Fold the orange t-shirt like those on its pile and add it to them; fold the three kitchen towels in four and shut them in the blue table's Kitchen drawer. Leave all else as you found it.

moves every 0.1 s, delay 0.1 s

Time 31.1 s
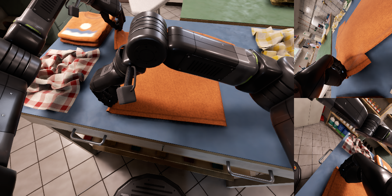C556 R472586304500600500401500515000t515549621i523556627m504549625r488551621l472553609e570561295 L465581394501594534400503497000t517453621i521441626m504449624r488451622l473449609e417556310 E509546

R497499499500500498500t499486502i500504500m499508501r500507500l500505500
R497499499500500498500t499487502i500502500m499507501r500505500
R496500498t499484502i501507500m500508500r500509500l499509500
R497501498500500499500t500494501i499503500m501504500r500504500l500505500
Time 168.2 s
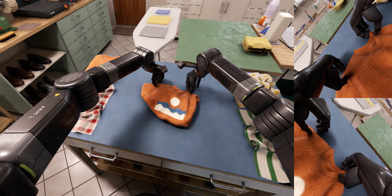C548 R554630379501596473499527596014t516536622i521563624m504566624r487564622l473566609e584576296 L512631394495600493435491425014t516464621i521436624m504433624r488435622l473433610e448572320 E509546

R500498496r500497500l500497500 L497499496501500500500t500496499i500503500m500503500r500502500l500502500
R500499496t500503500i500497500m500497500r500497500l500497500 L497499496t500497500i500503500r500502500l500502500
R500499496t500503499i500496499m500496499r500496500l500496500 L498499496501500499500m500502500r500502500l500502500
R499499496t500503499 L497499496t500497500i500503500m500502500r500503500l500503500
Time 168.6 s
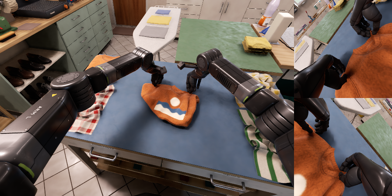C548 R554630378501596473498527596004t516540621i521558624m504562624r487560622l472562609e585577295 L511631393495600494435492424007t516460621i521440624m504436624r488438622l473436610e446572320 E509546

R499499496m500497500r500497500l500497500 L497498496i500503500m500503500
R499499495t500502500i500498500 L498498496t500497499m500503500r500503500l500503500
Rt500502500 L498499496t500497499i500503499m500503500r500503500l500503500
R500498496t500502500i500498500m500498500r500498500l500498500 L497499496t500497499i500503499e496497500
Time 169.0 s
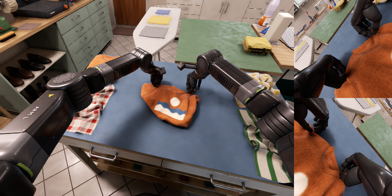C548 R554630377501596473498527596000t516543621i521556623m504559624r487557622l472559609e586577295 L510631393495600494435493424002t516457621i521442624m504440624r488441622l473439610e443572320 E509546

R500498497t500503500i500498500m500498500 L497499497501500499500
R500499496i500497500m500498500r500498500l500498500 L498498498t500497500m500501500r500501500l500501500
Rt500503499i500497499m500498499r500498500l500498500 L499499497i499503500m500501500
R500499497t500504499i500496499m500497500r500498500l500498500 Lt501497499r500501500l500501500
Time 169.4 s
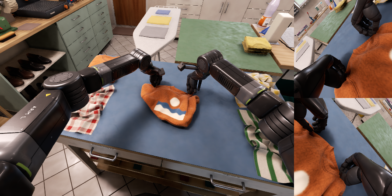C548 R554630376501596473498527596000t516544621i521555624m504557624r487555622l472557609e587578294 L510631392496600495435494424000t516456621i521442624m504441624r488443622l473441610e441572320 E509546

Rr500498500l500498500 L498499498t501496499i500505499m500502500r500502500l500502500
Rm500498500 Lm500502500
Rt500504499i500496499m500498499r500498500l500498500 Lt501495499r500502500
Rm500498499 Li499505498m500502499l500502500
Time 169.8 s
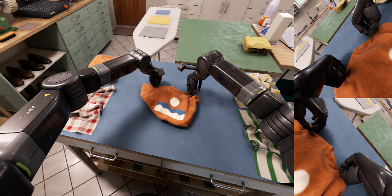C548 R554630376501596473498527596000t515545621i521554624m504555624r487552622l472554609e588578294 L509631392496600495435494424000t516456622i521442625m504444624r488445622l473444610e441572320 E509546

Li499506498r500502500
Rt501505498i499495498r500499500 Lt500495498m500502500
Rm500498499 Lt501495498
hold
Rm500498500 Li500507498l500501500
Lt501494498
hold
Rm500498499l500499500 Lm500501500r500501500
R499498499 L500498498
R499492499503499500500 L499492498502500499500i499507498
R499485499506499500500 L498486498503499498500l500501500
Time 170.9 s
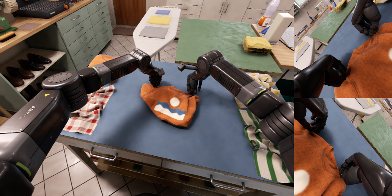C548 R554630376501596473498527596000t515545621i520554624m504554624r487551622l472553609e588578294 L509631392496600495435494424000t516456622i521443625m504446624r488447622l472445610e440572320 E509546

R500480499507498501500 L497481497503499497500t501493498
R499479499507498501500 L498481497503499497500i500508498r500501500
R499479499507498501500 L498481497503499497500m500501500
R499480499507498500500 L497482498503499497500l500501500
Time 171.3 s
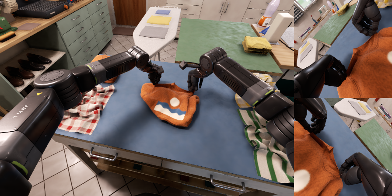C548 R554623377501598482496518598000t515545621i520554624m504554624r487551622l472553609e593577292 L509625391500600500436500423000t516456622i521443625m504446624r488448622l472446610e434570320 E509546

R499480499507498500500 L497481498503499497500t501492497i499508497m500502500r500501500
R499480499507498500500 L497482498503499497500i499508497
R499479499507498501500 L498481497503499497500
R499481499507498501500 L498483497503499498500r500501500l500501500
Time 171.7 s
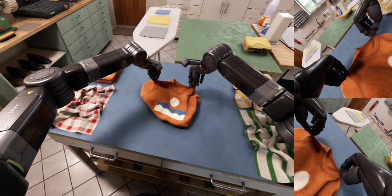C548 R554616377501600491493509599000t515545621i520554624m504554624r487551622l472553609e597576290 L508618391504600504437505423000t515456622i521443626m504447624r488449622l472447610e430568319 E509546

R500487499 L499488498
R500495499502499500500
hold
L500499499t501491497
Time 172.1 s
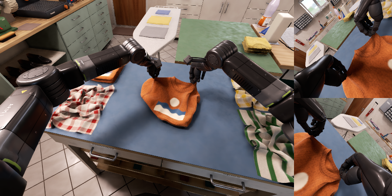C548 R554612377501600497491503600000t515545621i520554624m504554624r487551622l472553609e598575289 L508614391505600506438508422000t515456622i521443626m504448624r488450622l472448610e428567320 E509546

hold
Li499509497
Lm500501499
L500498498
hold
L500498499
Lm500501500
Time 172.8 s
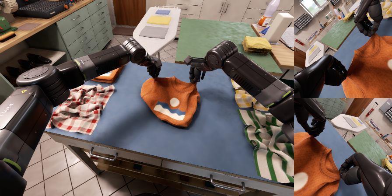C548 R554612377501600497491503600000t515545621i520554624m504554624r487551622l472553609e598575289 L508614391505600506437508422000t515455623i521443626m504448624r488450622l472448610e428567319 E509546

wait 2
Lr500501500
Ll500501500
R499493499501500500500 L499494498501500499500
R498484500503500500500 L498486498502500499500e495493500
R498475501504499500500e503489501 L496478497503499498500e491489500
R498472501505499500500e504488501 L496475497503499498500
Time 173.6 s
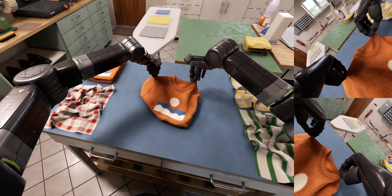C548 R553607378501600500491500600000t515545621i520554624m504554624r487551622l472553609e599574289 L507610390506599508438510422000t515455623i521443626m504448624r488451622l472449610e426564319 E509546

R499472501504499501500 L495475497502499498500
R498473501504499501500 L496475498502500498500
R498473501504498501500 L497475498502500498500
R498473501505498500500 L496476498503499498500
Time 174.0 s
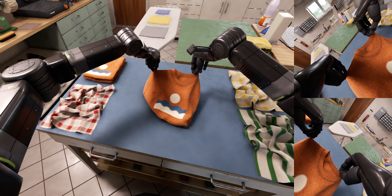C548 R553597379500600505489495599000t515545621i520554624m504554624r487551622l472553609e600569289 L506601390509599511439514422000t515455623i521443626m504448624r488451622l472449610e423561319 E509546

R498473501505499500500 L496475497503499498500
R498472501505499501500 L497474498503499498500
R498472501505499501500 L497474498502500498500
R498473501504498501500 L497475499502500498500
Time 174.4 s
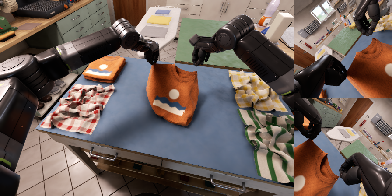C548 R552587380499599512488488599000t515545621i520554624m504553624r487551622l472553609e601566290 L505591390512598515440519422000t515455623i521443626m504448624r488451622l472449610e420558318 E509546

R498472501504498500500 L496475499502499498500e494488498
R497472501505499500500t500496503i501498501m500498501r500495500l501496500 L497475499503499498500
R497472500505499500500r500499500l501500500 L496474499503499498500
R498472500505499501500t500498502i500497500m500498501 L497474499503500498500
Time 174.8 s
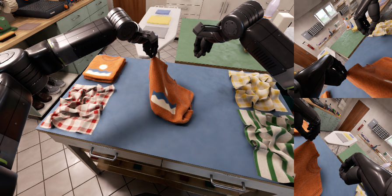C548 R551576381498598518486482597000t515542624i521554625m504552625r487549622l472551609e600563290 L504582390514597518441523422000t515455623i521443626m504448624r488451622l472449610e418554318 E509546

R498472501504499501500t500499500i500499499m500501500l500502500e499487502 L497473499503499498500
R498473501504499501500t501506498i499496499m500499500 L497473499503499498500
R499480501t502512496i499493498m500497499r500501500 L498482499
R499490500502500500500t502513495i499492497 L498491499501500499500
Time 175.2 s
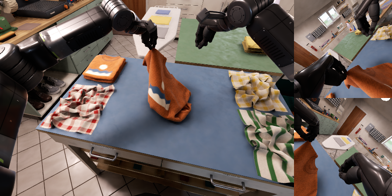C548 R551567382497597523485477596000t515543623i521553625m504551625r487550622l473553609e600558291 L503573390516596522443527423000t515455623i521443626m504448624r488451622l472449610e417551317 E509546

Rt501503500i500497499m500499500 L500498499
Rt501501500
R500499499
hold
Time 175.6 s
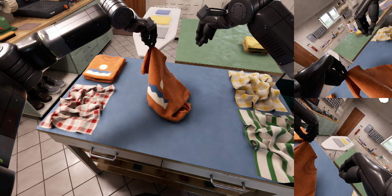C548 R551566382497597523485476596000t515543624i521553626m504551625r487551622l472553609e600558291 L503573390517596522443528423000t515455623i521443626m504448624r488451622l472449610e417551317 E509546

Rt501503499
hold
L499498499
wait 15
Rt501502499m500499499
hold
hold
Rt501503499
hold
hold
hold
hold
hold
hold
hold
hold
hold
hold
hold
hold
hold
R501505498498501501500 L497500497
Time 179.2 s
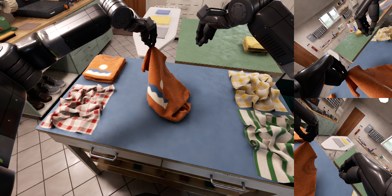C548 R551566382497597523485476596000t515542624i521553625m504550625r487551622l472553609e600558291 L503572390517596522443528423000t515455623i521443626m504448624r488451622l472449610e417551317 E509546

R502511498496502502500t501502499i500498499l500501500 L494501495
R503516497495503502500t500497501i500502500m500505501r500505500l500505500 L492502494
R502516497495503502500t500496501 L493502494
R503516497495503502500t500490501i500508500m500510501r500507499l500507500 L493502494499500501500
